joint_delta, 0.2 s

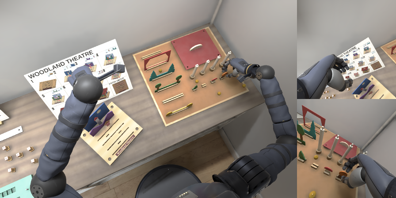R joints -22 56 38 94 72 -61 -4, 436 -589 80, 13 15 -98, 97 -21 9, 17, tips 15 31 125, 24 62 125, 6 62 126, -10 41 66, -22 39 60. L joints 98 13 -62 79 58 -103 55, 610 25 385, 0 0 -100, -100 0 0, 30, tips 15 -24 124, 21 -69 126, 4 -69 125, -12 -70 122, -27 -72 109. Torso joints 725. Base. Camera 249 28 1083, 28 -19 -94, -56 -83 0

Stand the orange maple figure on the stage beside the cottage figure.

R503495489497495510497499t500500500i500501501m500500500r500500499l500500500 L500500500500500500500499t500500500i500500500m500500500r500500500l500500500 B500500500
